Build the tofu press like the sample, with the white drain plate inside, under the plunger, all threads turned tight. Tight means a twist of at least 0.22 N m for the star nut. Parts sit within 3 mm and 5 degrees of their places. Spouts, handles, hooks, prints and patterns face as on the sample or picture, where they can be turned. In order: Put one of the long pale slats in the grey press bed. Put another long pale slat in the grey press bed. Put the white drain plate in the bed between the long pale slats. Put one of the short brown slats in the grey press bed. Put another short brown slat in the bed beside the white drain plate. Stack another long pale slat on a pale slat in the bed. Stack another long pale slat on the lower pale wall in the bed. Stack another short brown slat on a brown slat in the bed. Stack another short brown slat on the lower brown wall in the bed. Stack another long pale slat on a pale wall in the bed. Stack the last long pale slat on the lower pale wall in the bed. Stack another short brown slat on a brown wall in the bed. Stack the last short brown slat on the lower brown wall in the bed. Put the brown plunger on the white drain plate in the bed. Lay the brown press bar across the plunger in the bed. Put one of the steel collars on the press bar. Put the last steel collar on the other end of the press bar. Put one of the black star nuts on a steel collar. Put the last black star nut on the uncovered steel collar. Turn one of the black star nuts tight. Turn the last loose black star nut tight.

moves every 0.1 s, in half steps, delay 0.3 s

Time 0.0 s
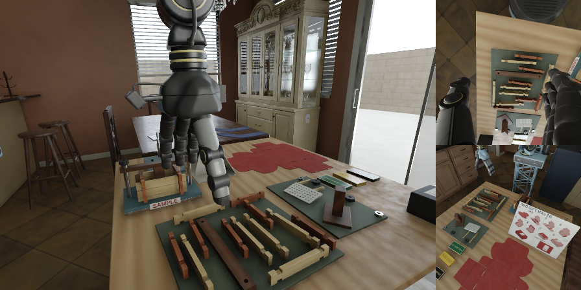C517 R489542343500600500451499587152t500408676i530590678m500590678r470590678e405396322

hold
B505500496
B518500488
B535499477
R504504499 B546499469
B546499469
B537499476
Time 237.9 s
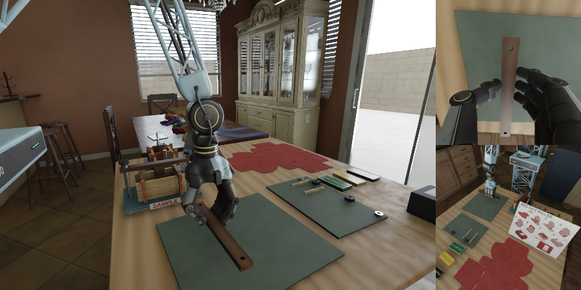C517 R491585381500600500589499545026t500474675i530523678m500523678r470523678e442408370

R434450582
R428462583
R425468584
R421474585500502502500
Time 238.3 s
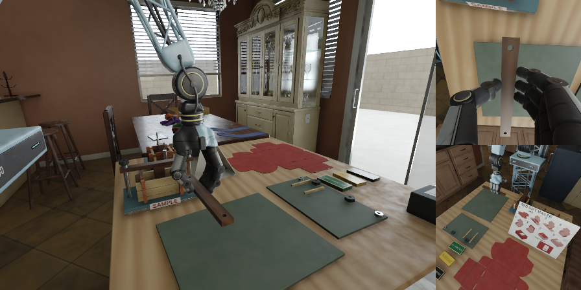C517 R480571396501600500589499545026t500474675i530523678m500523678r470523678e425399377

R421478585502502500500
R421484585
R423488586
R426490591500502500500
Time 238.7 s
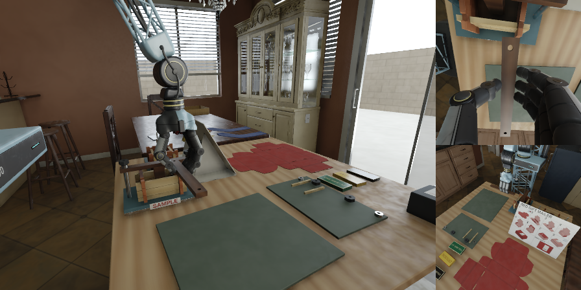C517 R465564414501600500590499544026t500474675i530523678m500523678r470523678e412394384

R431492596
R436492599
R443492603
R450492607
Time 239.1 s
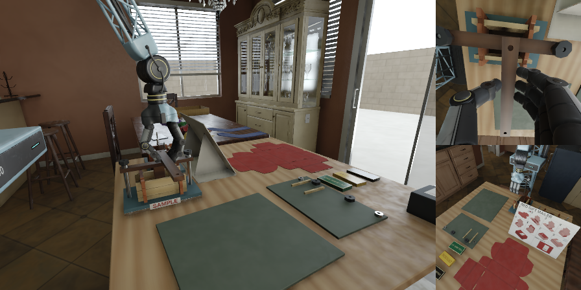C517 R449562432502600500590498543026t500474675i530523678m500523678r470523678e402393392

R458492609502502500500
R466492611
R472490613e478524556
R475490615e481528559
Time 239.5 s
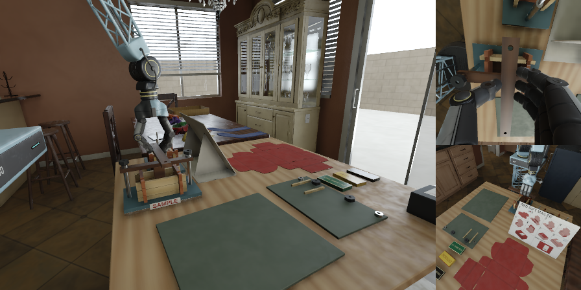C517 R438560453502600500590499543026t500474675i530523678m500523678r470523678e396396402

R479492616e485532558
R483492615500502500500e490536555
R485492616
R483492617
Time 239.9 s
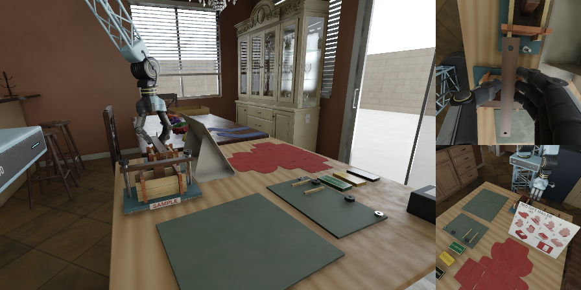C517 R432558477501600500591499542026t500474675i530523678m500523678r470523678e392401413

R481492615502502499500
R476492613
R470494612
R468502601
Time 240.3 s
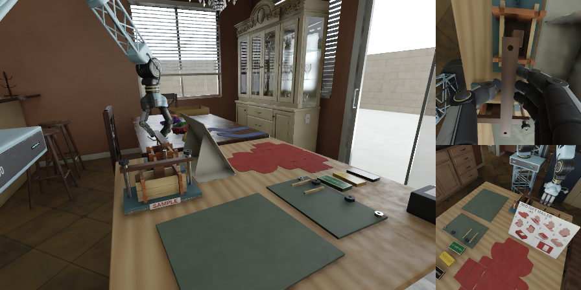C517 R428557501501600500591499541026t500475675i530523678m500523678r470523678e390410425

R470512585
R478522554
R489528528
R498520508
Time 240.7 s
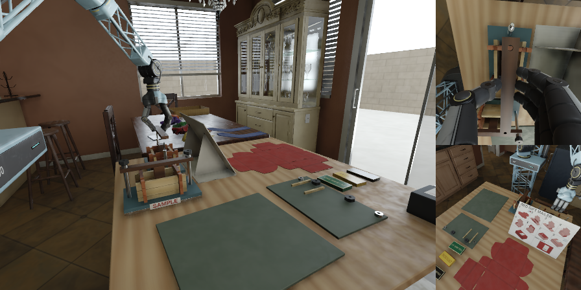C517 R422557522502600500592499540026t500475675i530523678m500523678r470523678e387419436

R500508500
hold
hold
hold
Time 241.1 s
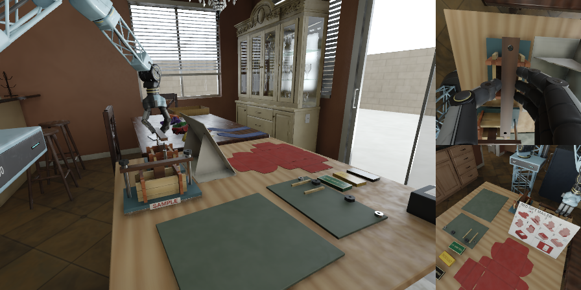C517 R420562528502600500591498540026t500475675i530523678m500523678r470523678e387423440

hold
R500500498500502500500
R500504500
R500506500
R500506500
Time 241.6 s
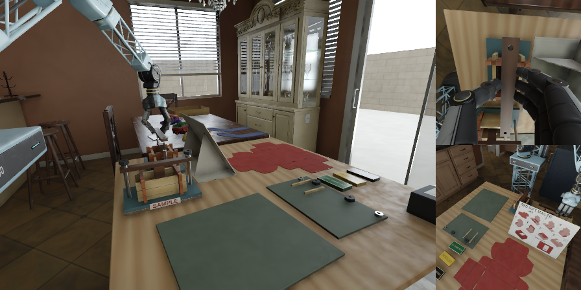C517 R420562528502600501592498540026t500475675i530523678m500523678r470523678e387423439

R500506498
R500508498
R500510500
R500510500
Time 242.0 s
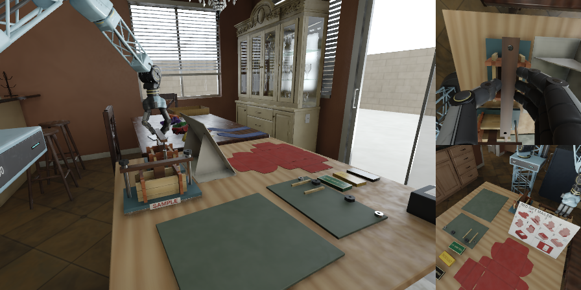C517 R420563528502600501592498540026t500475675i530523678m500523678r470523678e387424440

R500510500
R500510498
R500510498
R500510498
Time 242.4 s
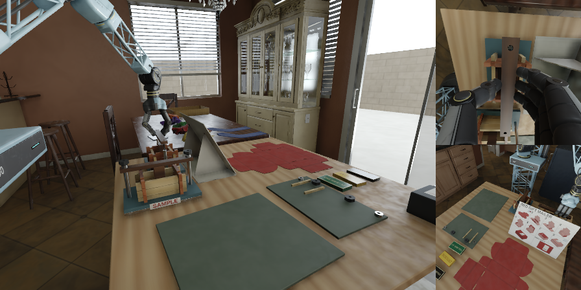C517 R420565528502600501592498540026t500475675i530523678m500523678r470523678e387425441

R500510500
R500510500
R500510500t500507498i500494498m500495498r500495499
R500510500
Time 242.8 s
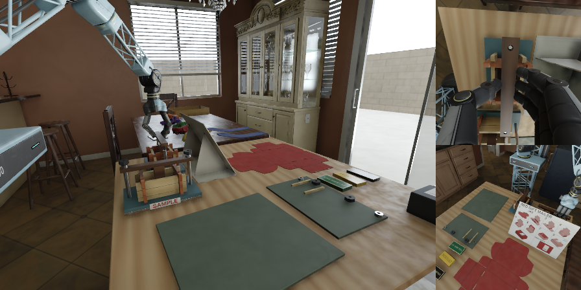C517 R420567528502600500592498540026t500475675i530523678m500523678r470523678e388426442

R500510500
R500510500
R500510498
R500510498
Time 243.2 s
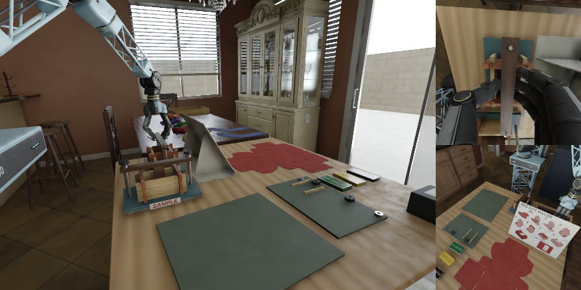C517 R420570528502600501592498540026t500474675i530523677m500523677r470523678e388427443

R500510498
R500510500
R500510500
R500510500
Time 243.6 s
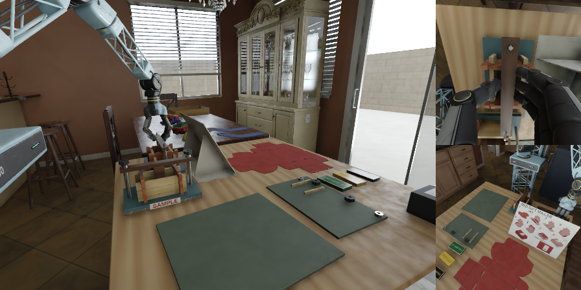C517 R420572528502600500592498540026t500474675i530523677m500523677r470523678e388428443

hold
R500498500
R500498500
hold
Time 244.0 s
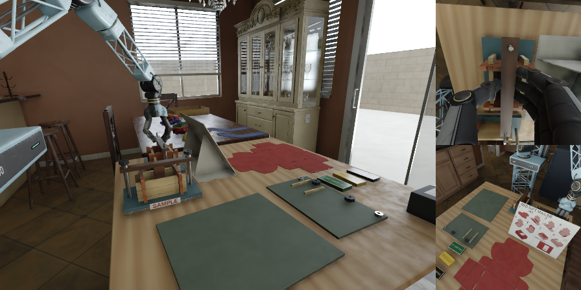C517 R420573528502600500592498540026t500474675i530523677m500523677r470523678e388429444

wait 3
R500500498t500505498i500497499m500497499r500497499
Rt500501500i500499500m500499500r500499500
Rt500499500i500501500m500501500r500501500
hold
R498498500t500499500i500501500m500501500r500501500
R498492500t500499500i500501500m500501500r500502500
R500476500t500496500i500504500m500504500r500504500
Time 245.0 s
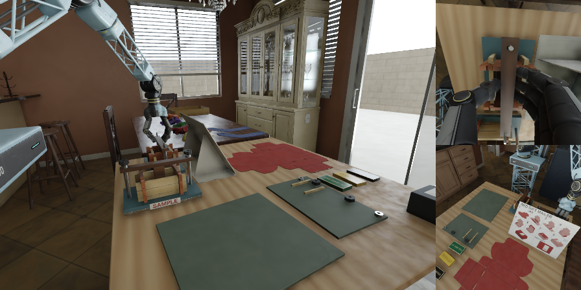C517 R420573528502600500592498540028t500472676i530524677m500524677r470524678e388429444

R500458500t500495500i500504500m500504500r500504500
R500438498t500496500i500504500m500504500r500505500
R500428498i500503500m500503500
R500434500
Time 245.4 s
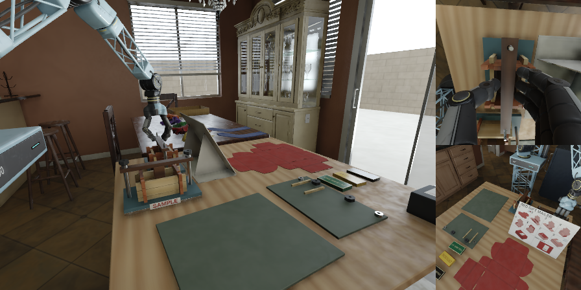C517 R420569528502600501592498540034t500470676i530527678m500527678r470527678e388427442

R500452500i500502500
R500476500
hold
Rm500501500
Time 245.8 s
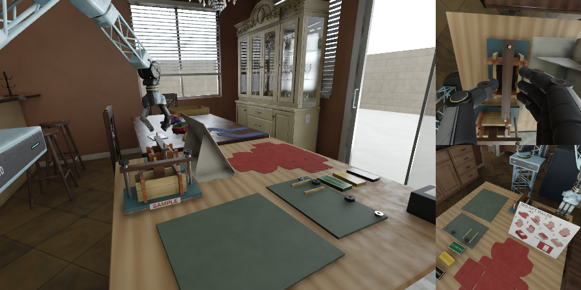C517 R420556528502600501592498540039t500468676i530530678m500530678r470530678e386421437

hold
Rt500499500i500501501r500501500
Rt500491503i500514504m500509503r500513503
Rt500472506i500543503m500528505r500545503
Rt500452504i500568494m500547503r500566495
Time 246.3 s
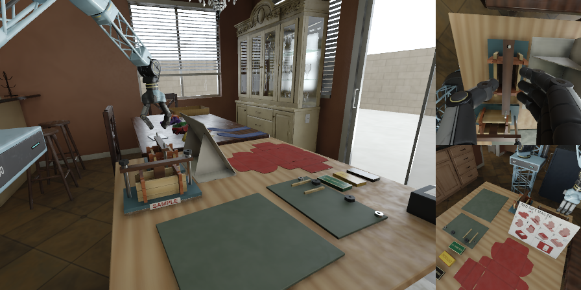C517 R420555528502600500592498540040t500467676i530530678m500530678r470531678e386420437

Rt500448498i500571483m500549498r500571483
Rt500464495i500549481m500536495r500548481
Rt500481495r500525486
Rt500489496i500515488r500516489
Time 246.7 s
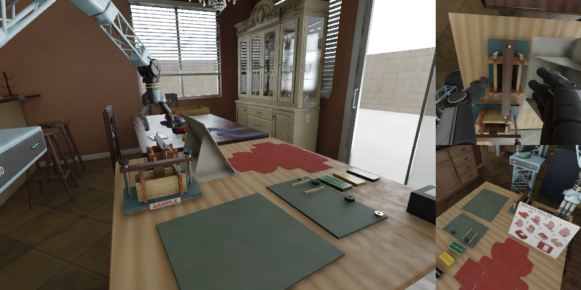C517 R420555528502600500592498540120t500429682i530593677m500572682r470591677e386420437

Ri500511492r500511491
R500496498t500498499m500499500
R500480498t500505500i500504497m500495500
R502456499t500509500m500491500
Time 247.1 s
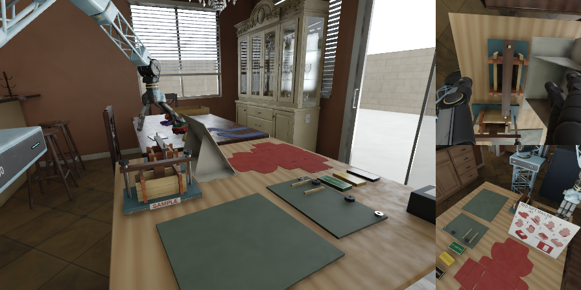C517 R420555528502600500592498540152t500408676i530621660m500590678r470621660e386420437

R510430492502504500500t500511499m500490499
R522414485502506500500t500510499m500490499
R543410469502512500500t500509499m500490499
R563420456504520501500t500507500m500489500
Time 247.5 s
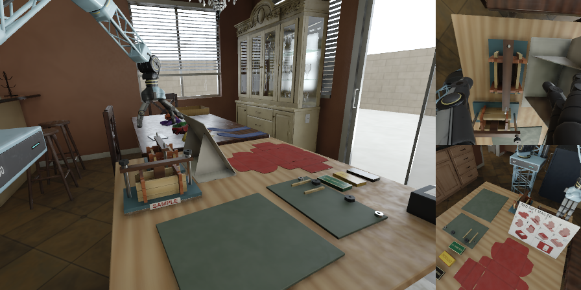C517 R421547528502600501592498539142t500416677i530625657m500581678r470624657e386417434

R579442439506524501500t500506500m500489500
R587464431506524501500t500506500m500489501
R589484425506522501500t500507499m500489500
R590498422506522501500t500508499m500488500
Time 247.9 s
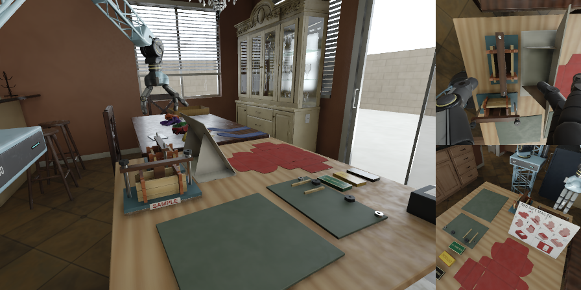C517 R432531519502600504596497527120t500425676i530625657m500568678r470624657e388408423

R588510419506524501500t500508500m500488500
R586516419504524501500t500508500m500488500
R583522418504524501500t500509500m500488495
R583524418506524500500t500509500m500488490
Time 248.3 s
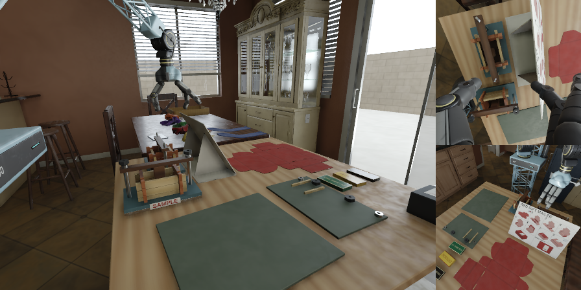C517 R448530506502600508599497513101t500432676i530625657m500557678r470624657e393403416

R581528415506524500500t500510500m500489486
R581530417504522499500t500510500m500490486
R580532419504522499500t500510499m500490491
R582530420507524498500t500510495m500490496
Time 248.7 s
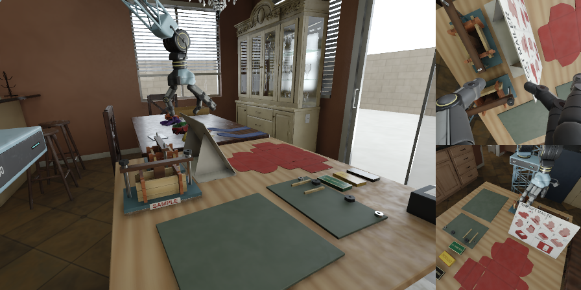C517 R468535487503599512600498494074t500442676i530625657m500539669r470624657e401401408

R582530420507524498500t500511490m500491499
R584530422505524497500t500511486m500495500
R587532425505522497500t500511486m500497500
R588532427505524497500t500510490
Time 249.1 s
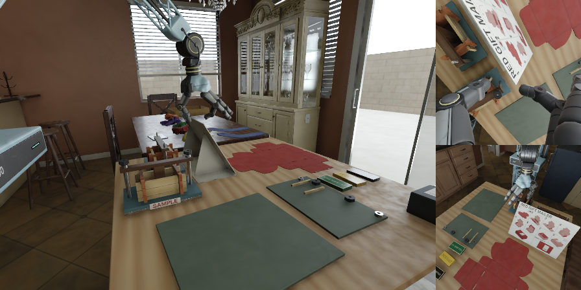C517 R484541471506599515597498477050t500455672i530625657m500528660r470624657e409401403

R590532430505524497500t500508495m500499500
R591532434505524497500t500507499
R594532437507522496500t500506501
R596532438505522495500
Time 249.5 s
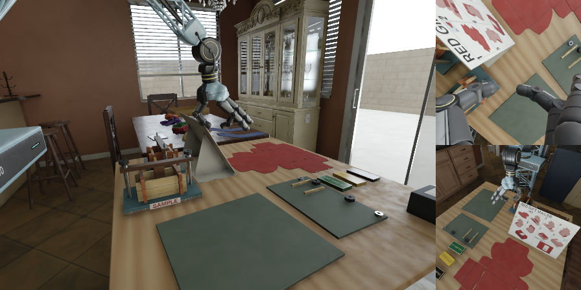C517 R503548456510598517592498461034t500467657i530625657m500525660r470624657e419405400

R597530442505524495500t500503500e553534495
R598530446505524495500
R601532449505524495500
R603532450505524495500
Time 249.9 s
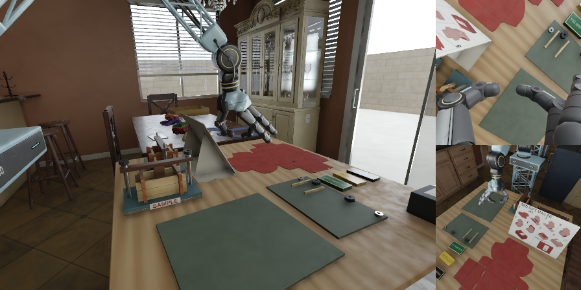C517 R522555443515597519584497447029t500473658i530625657m500525660r470624657e431411397

R604532454505524495500
R603530458503524495500
R605530460504524493500
R607530461504524493500
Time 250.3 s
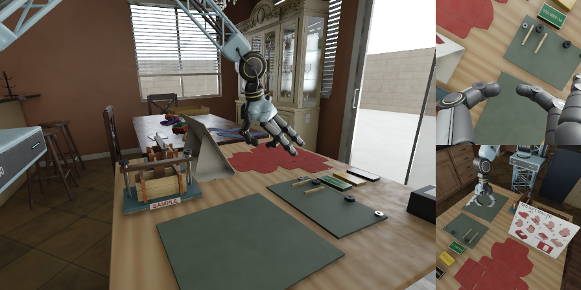C517 R543561433520596519574498433028t500473658i530625657m500524660r470624657e443420396

R607530461504522493500
R606530463504522493500
R606532465504524493500
R606530463504524493500
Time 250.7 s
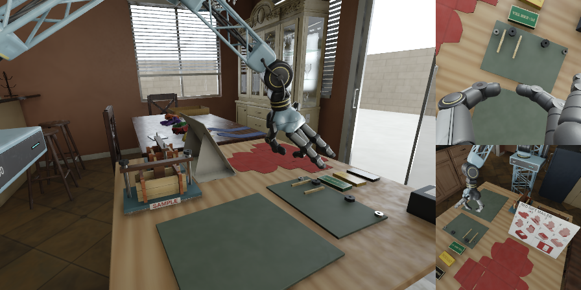C517 R565568425526595517562497422028t500474658i530625657m500524660r470624657e455433396

R607532461504524493500
R607530459504524493500
R606532456502524490500
R604532456502524490500
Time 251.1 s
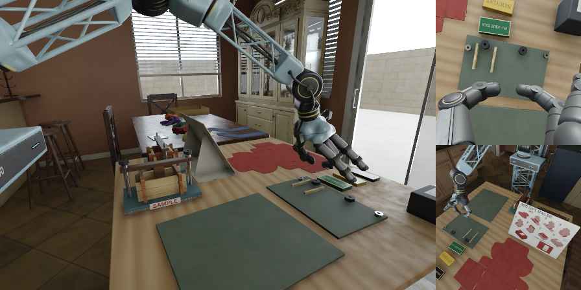C517 R587574417532594515548497412028t500474658i530625657m500524660r470624657e466450395

R600536453502524492500
R596544454502522492500
R581554456502522492500e539616458
R564558467502520492500
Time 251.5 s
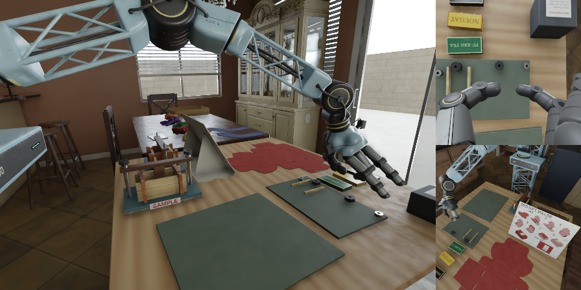C517 R609581408538592510532497405028t500474658i530625657m500524660r470624657e476471391

R541550477502514492500
R521542491500508494500
R506522500
R501508502500502498500
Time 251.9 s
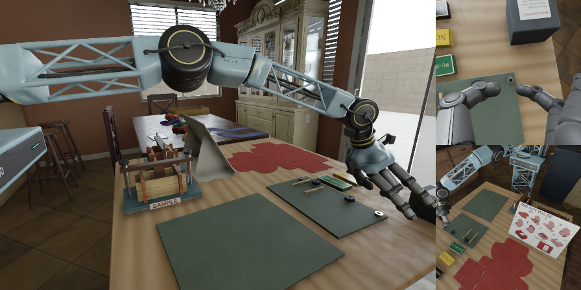C517 R622592400542591506519497402028t500474658i530625657m500524660r470624657e483495383

hold
hold
R501518496
R504536491
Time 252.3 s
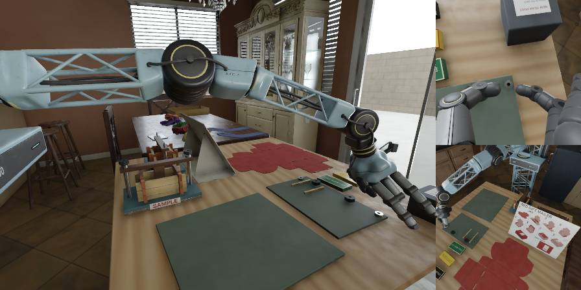C517 R623595400544590505517497402028t500474658i530625657m500524660r470624657e483498383

R502552490
R503550497
R500542500
R500532500
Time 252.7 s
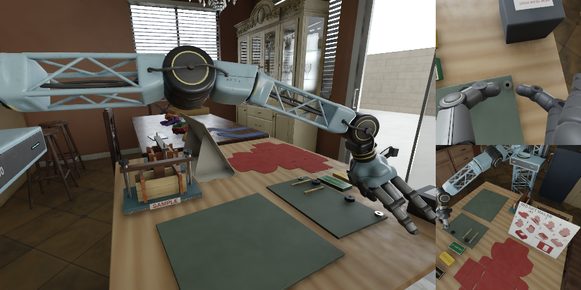C517 R623601399543590505517497402028t500474658i530625657m500524660r470624657e484503381

R500516500
hold
hold
hold
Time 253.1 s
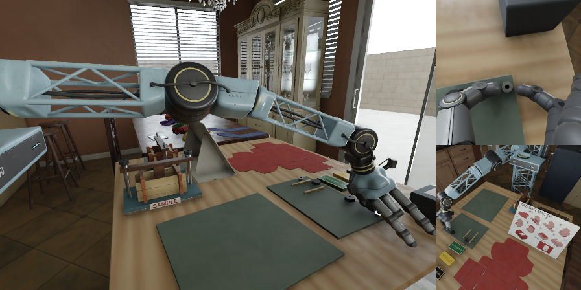C517 R623608399544590505517497402028t500474658i530625657m500524660r470624657e484510380

Rt500502500m500496500
Rt500504500m500495500
Rm500495500
Rt500504500m500495500
Rt500503500m500495500
Rt500503500m500495500
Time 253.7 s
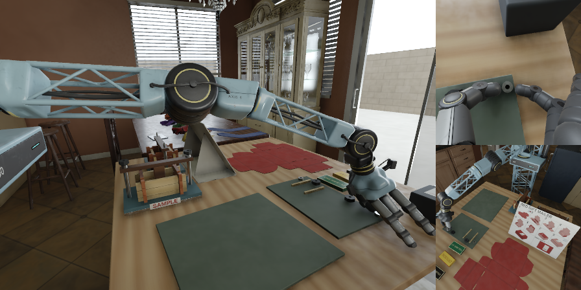C517 R623608399544590505517497402023t500475658i530625657m500521660r470624657e484510380

Rt500504500m500495500
Rt500500499m500499499
Rt500501499i500495504m500497498r500497503
Ri500493506r500495504
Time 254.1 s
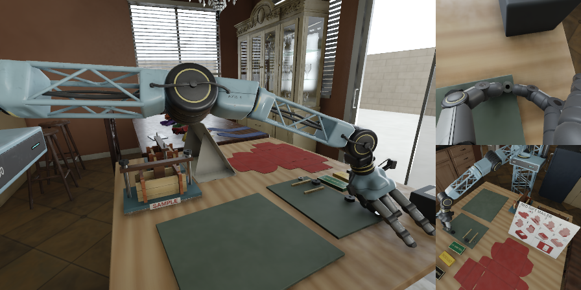C517 R623608399544590505517497402015t500478658i530625657m500516660r470624657e484510380

Rt500503499i500493506m500495498r500494505
Ri500492506r500493506
Ri500492506r500494505
Rr500493505
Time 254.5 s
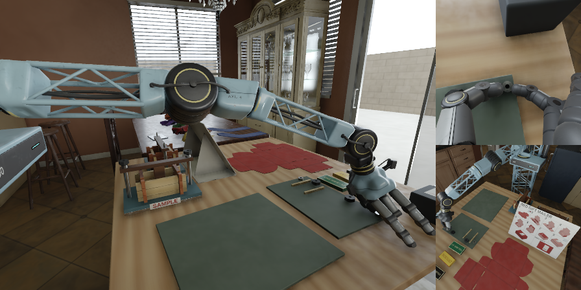C517 R623608399544590505517497402015t500478658i530620661m500516660r470621660e484510380

Ri500494504r500492505
R500496500
R500490500
R500482500
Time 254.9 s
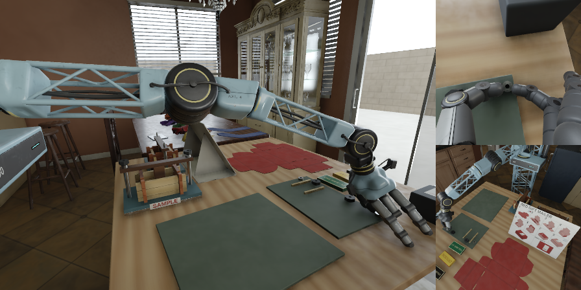C517 R623608399544590505517497402014t500478658i530612667m500516660r470614665e484510380

R500480500i500499501r500498502
R500482500
hold
hold
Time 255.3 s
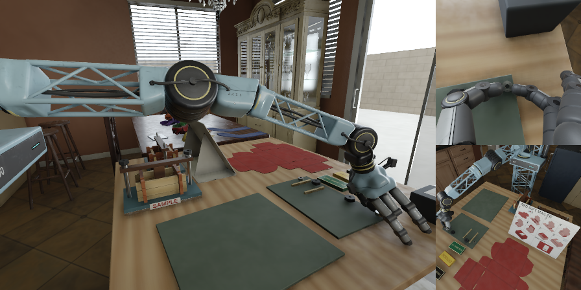C517 R624606399544590505517497402014t500478658i530609669m500516660r470609668e484507381

hold
hold
R491484504500498500500
R479468509500496500500
R460458519500496500500
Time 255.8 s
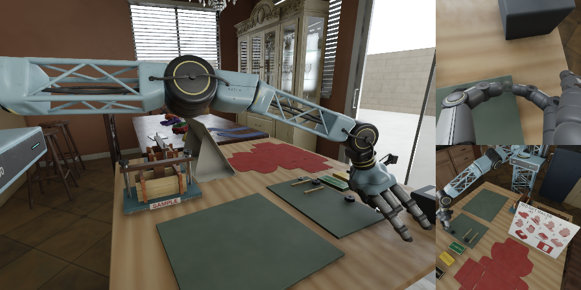C517 R624604399544590505517497402014t500478658i530608670m500516660r470608669e484506381

R445468521500494500500
R434472525500494500500
R419472525500492502500
R408474528500492502500
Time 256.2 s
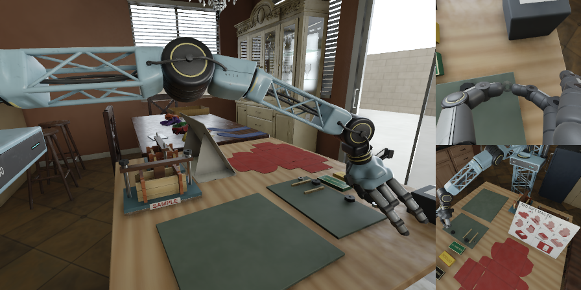C517 R618599401544590506520497402014t500478658i530608670m500516660r470608669e481488387

R400474529500492502500
R394474527500492502500
R391472524500490502500
R389472522500490502500
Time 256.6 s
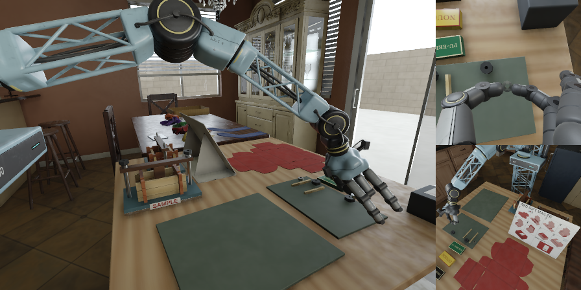C517 R601593406544589509525497403014t500478658i530608670m500516660r470608669e473464392

R390472520500490502500
R390472520500490502500
R390472518500490502500
R390474520501490502500
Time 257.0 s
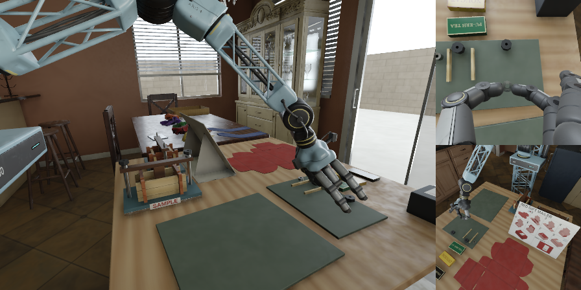C517 R579587411544589511532497405014t500478658i530608670m500516660r470608669e464443392

R391474522501490502500
R393474523500490502500
R394472527500490502500
R393472531500490502500
